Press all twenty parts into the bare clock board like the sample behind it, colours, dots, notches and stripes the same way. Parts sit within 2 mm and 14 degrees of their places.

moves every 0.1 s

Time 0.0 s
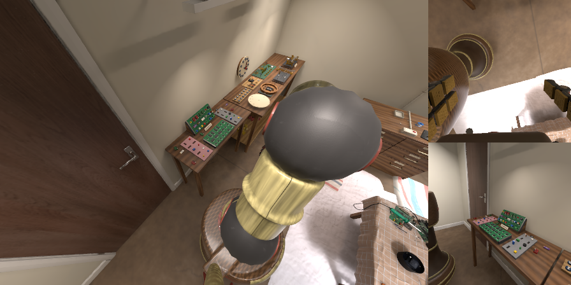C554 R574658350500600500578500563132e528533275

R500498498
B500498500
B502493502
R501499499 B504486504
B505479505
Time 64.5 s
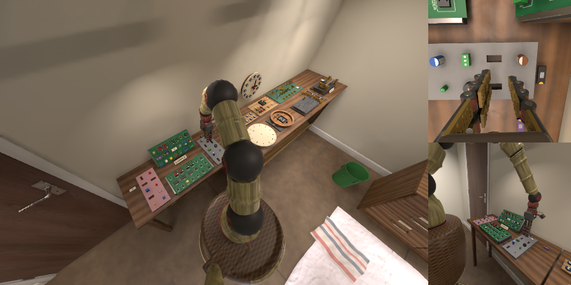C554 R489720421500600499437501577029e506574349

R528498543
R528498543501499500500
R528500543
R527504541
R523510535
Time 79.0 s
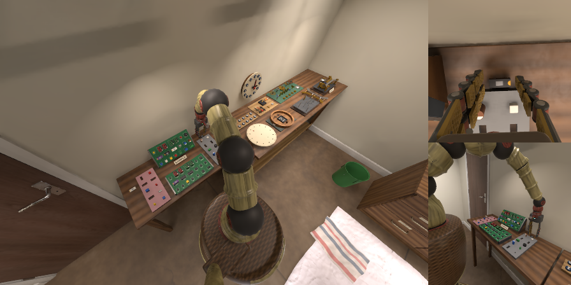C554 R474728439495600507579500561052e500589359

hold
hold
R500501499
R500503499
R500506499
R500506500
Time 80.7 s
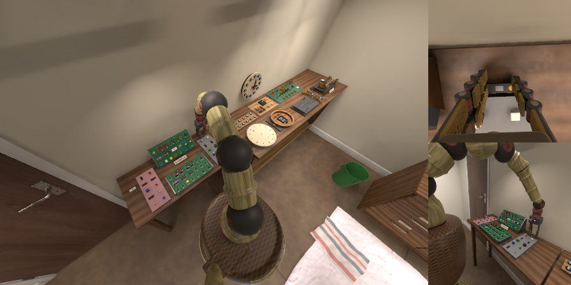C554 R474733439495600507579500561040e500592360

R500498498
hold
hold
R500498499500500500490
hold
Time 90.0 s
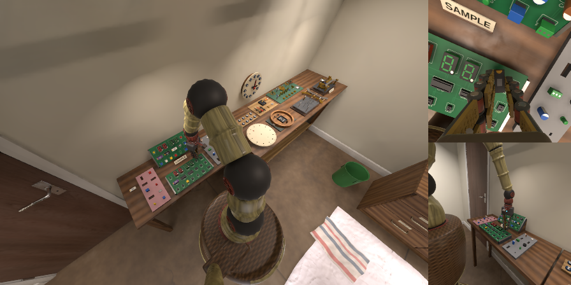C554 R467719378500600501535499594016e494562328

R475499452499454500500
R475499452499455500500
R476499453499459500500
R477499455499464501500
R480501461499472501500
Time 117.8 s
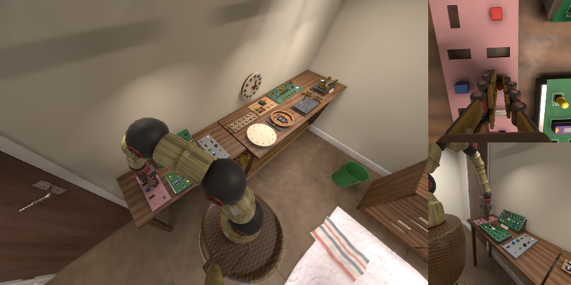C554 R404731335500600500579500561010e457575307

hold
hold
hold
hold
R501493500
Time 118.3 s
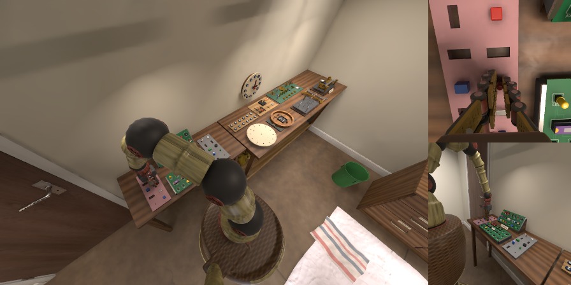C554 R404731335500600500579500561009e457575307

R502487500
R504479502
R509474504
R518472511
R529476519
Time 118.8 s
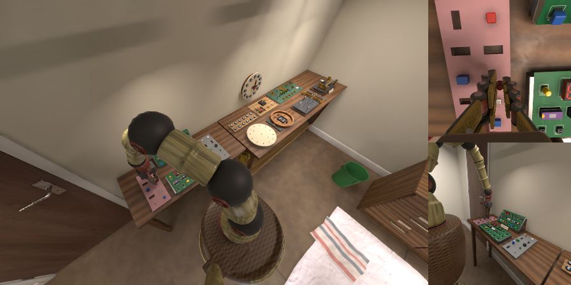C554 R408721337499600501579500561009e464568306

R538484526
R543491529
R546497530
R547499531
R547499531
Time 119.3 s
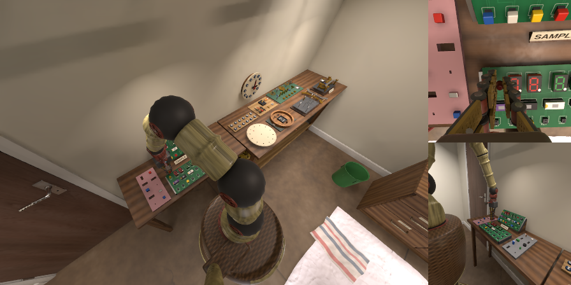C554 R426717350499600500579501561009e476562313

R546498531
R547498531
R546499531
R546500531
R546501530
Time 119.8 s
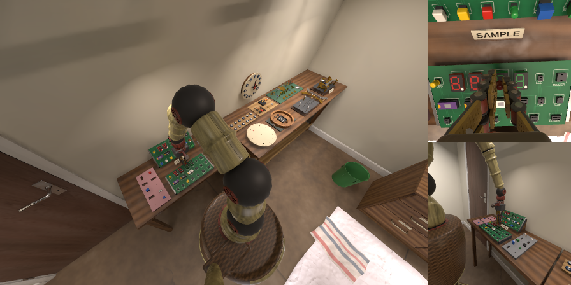C554 R450717366499600500579501561009e488561321

R541504527
R534507523
R522511515
R511512507
R504508501
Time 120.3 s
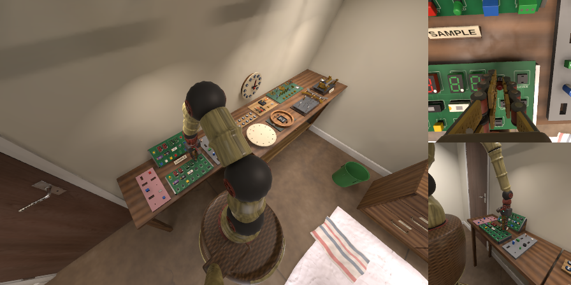C554 R466722377500600500579501561009e494564328

hold
hold
hold
hold
hold
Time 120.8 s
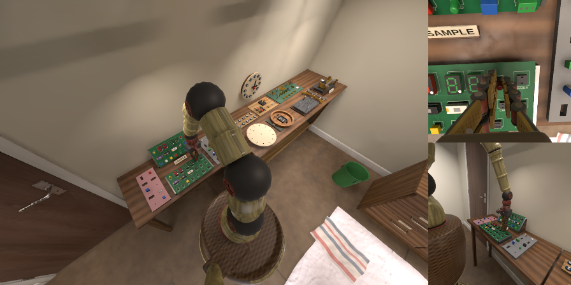C554 R467722377500600500579500561009e494564329

R500499500
hold
R500498499
R500498499
hold
hold
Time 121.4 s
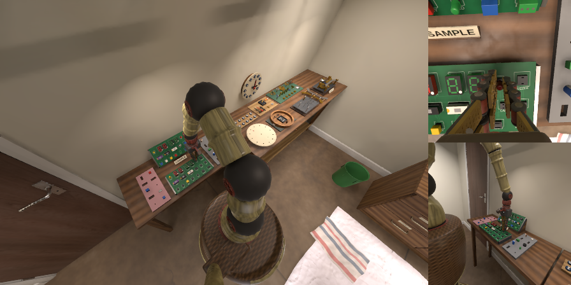C554 R467722377500600500579500561009e494564329

R501500499
R501502499
R501503499
R500503499
R500505499
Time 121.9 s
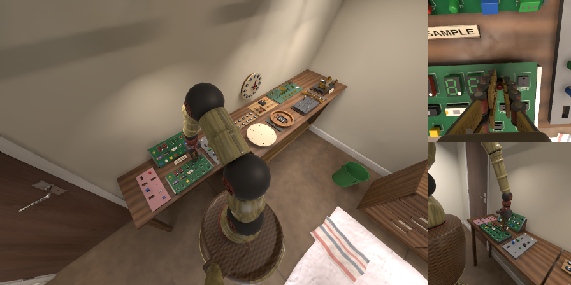C554 R466724377500600500579500561009e493565330

R500507499
R501509500
R501511500
R501511499
R500507499
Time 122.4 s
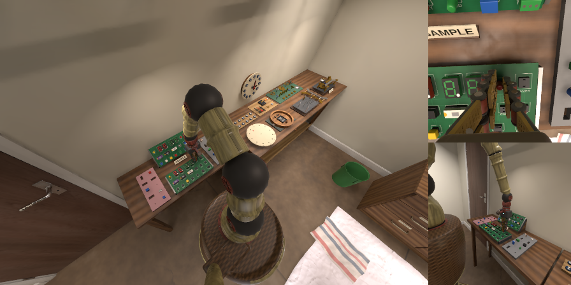C554 R466725378500600500579500561009e492567332

R500505499
R501501499
R501500499
R501499499
hold
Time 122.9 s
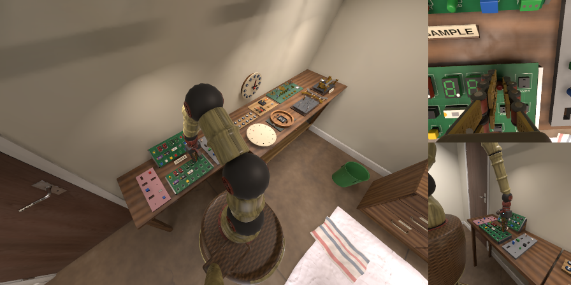C554 R467725377500600500579500561009e493566331

hold
R500499499500500500510
hold
hold
hold
hold
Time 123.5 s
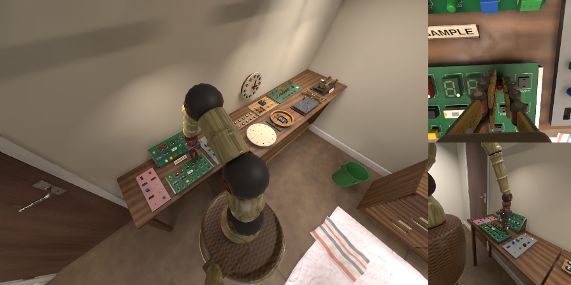C554 R466725377500600500579500561010e493566331

hold
hold
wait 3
R501498500
hold
R502498500
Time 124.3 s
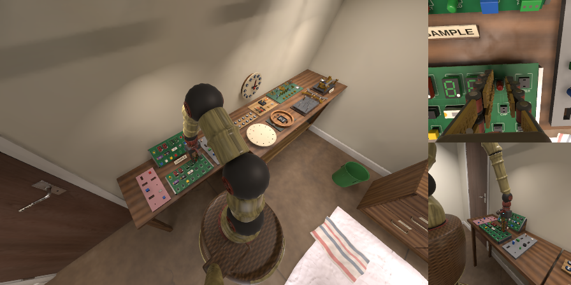C554 R467725377500600500579500561019e493566330

hold
hold
hold
R500491499
R501483500
R505475504
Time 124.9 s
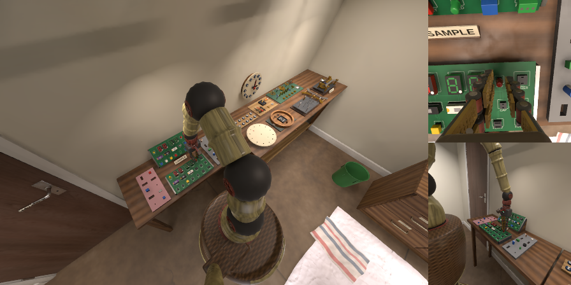C554 R467721377500600500579500561019e494564329

R511472509500500500519
R521476518
R530484526
R537491534
R540496538
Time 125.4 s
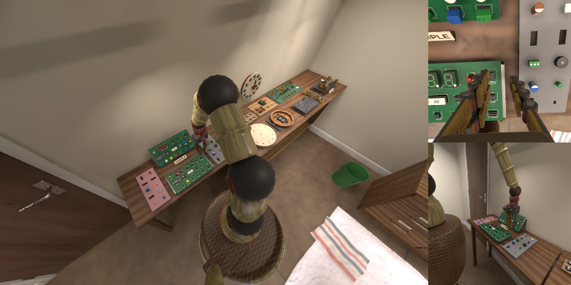C554 R480712390500600500579501561036e502560330

R542499538
R542500537
R539504534
R534510530
R526518522
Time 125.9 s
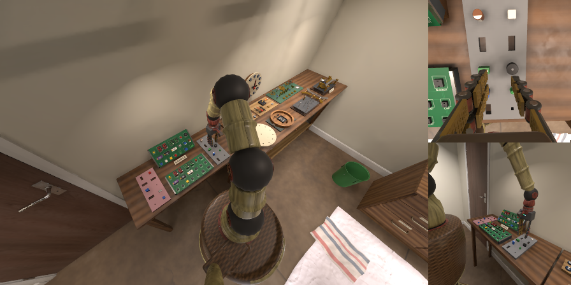C554 R500716408499600499579501561038e512565341

R518523516
R509523508
R503517503
R501508500
R500502498
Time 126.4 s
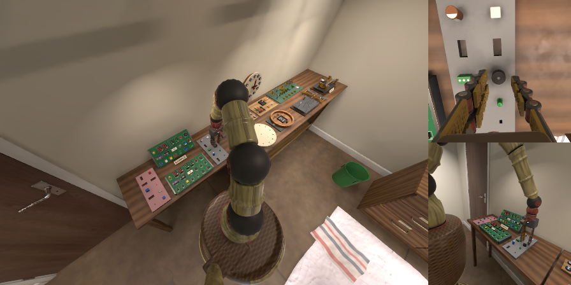C554 R504725411500600500579500561038e514573347

hold
hold
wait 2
R499499498
hold
hold
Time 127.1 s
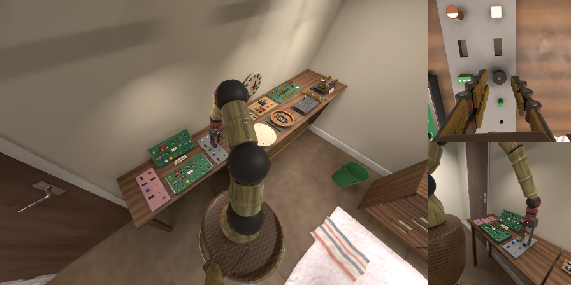C554 R503725411500600500579500561038e514573347

hold
R500501498
R500505498
R500508499
R499508499
R499507499
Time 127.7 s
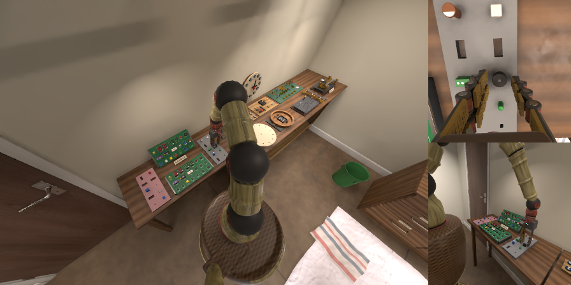C554 R503729411500600500579500561038e513575349

R500505499
R500502499
R500500499
hold
R500499499500499500478
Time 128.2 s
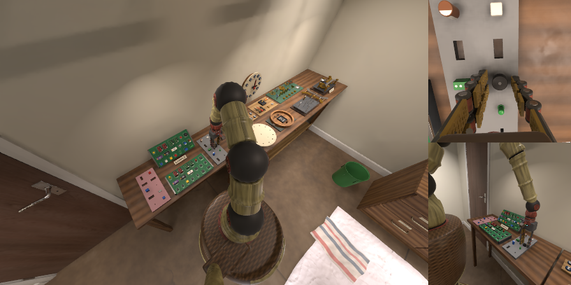C554 R503731411500600500579500561038e513577350

hold
R500498498
hold
hold
hold
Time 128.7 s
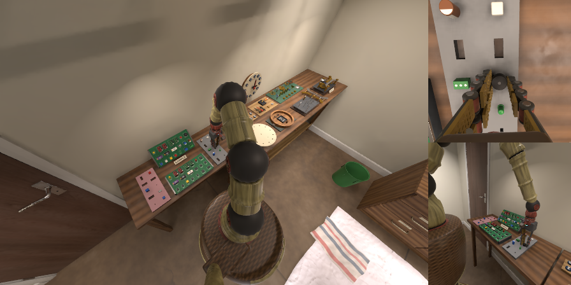C554 R503731411500600500579500562025e513577350

hold
hold
hold
R500498499501500500490
hold
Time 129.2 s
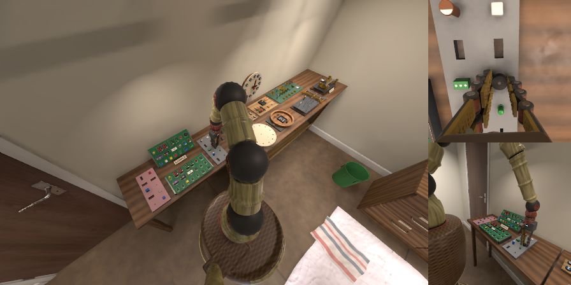C554 R503731411500600500579500562024e513577350

hold
hold
hold
hold
hold
R500493499
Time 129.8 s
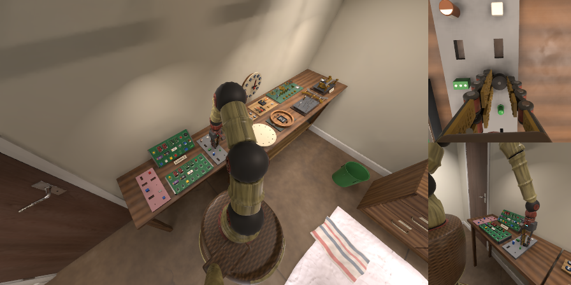C554 R503731411500600500579500562023e513577350

R500488498
R498481496
R494477492
R488477486
R481481479499500500500
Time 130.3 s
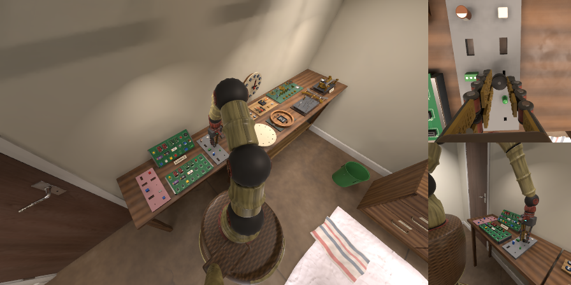C554 R501722408500600501579500562023e512570344

R474488472
R468492467
R465496462
R464498461
R467501463
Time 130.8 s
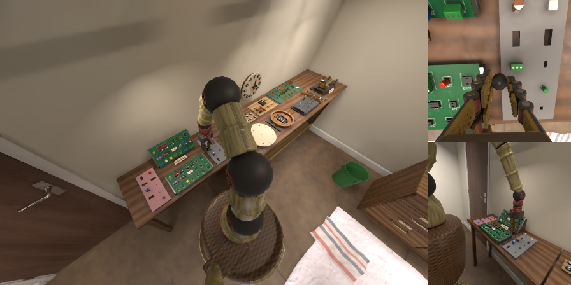C554 R485719392501600500579499562023e504564335

R472503469
R481506479
R490508488
R497505495
R500501499
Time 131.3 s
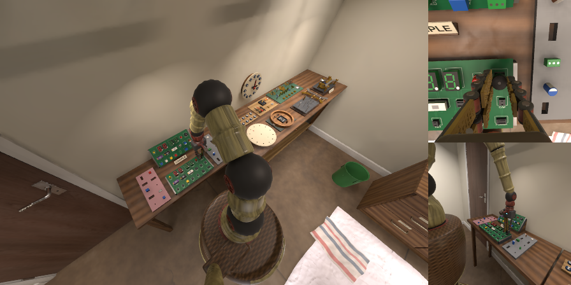C554 R476722382500600500579500562023e499564332

hold
hold
hold
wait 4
R501500499
R501502499
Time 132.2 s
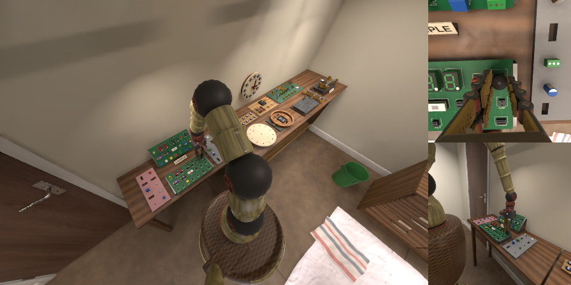C554 R476722382500600500579500562023e499564332

R501503499
R500503500
R500505500
R500507499
R500510499
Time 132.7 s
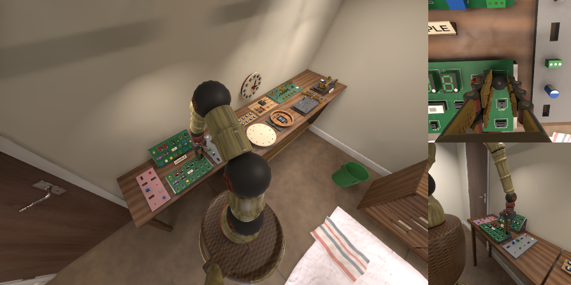C554 R475724383500600500579500562023e498566334

R500512499
R500511499
hold
R500505499
R500502499
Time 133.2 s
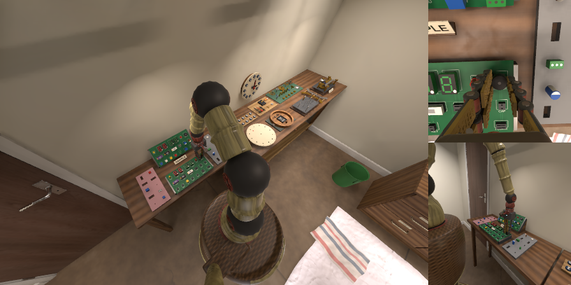C554 R475725383500600500579500562023e497567335

R500500499
hold
R500499499
hold
hold
R501498499
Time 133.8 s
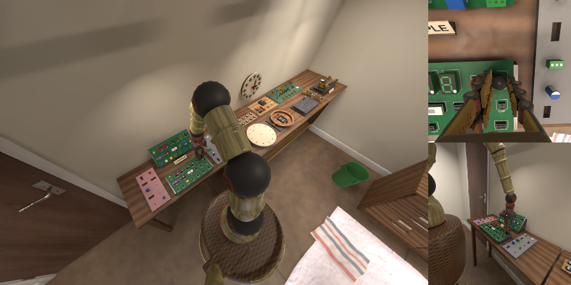C554 R476725383500600500579500562023e498566334

hold
hold
hold
R500498499500500500510
R500498499500500500509
hold
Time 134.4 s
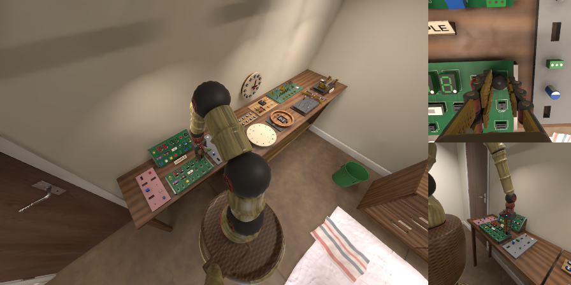C554 R476725382500600500579500562025e498566333

hold
hold
R501499499
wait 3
R500493500
R499486499
